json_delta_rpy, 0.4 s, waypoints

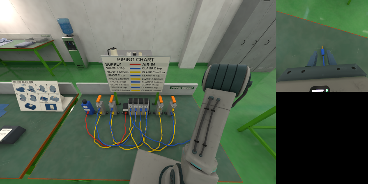R 426 -219 69, 26 -33 -91, -79 -62 0, 32. Base. Camera 3 172 764, 70 20 -69, 27 -96 0

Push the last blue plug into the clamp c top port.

{"arm": {"position": {"x": -0.2, "y": -2.0, "z": -56.1}, "rotation": {"roll": 0.0, "pitch": 0.0, "yaw": 0.5}, "grip": 0.26}}
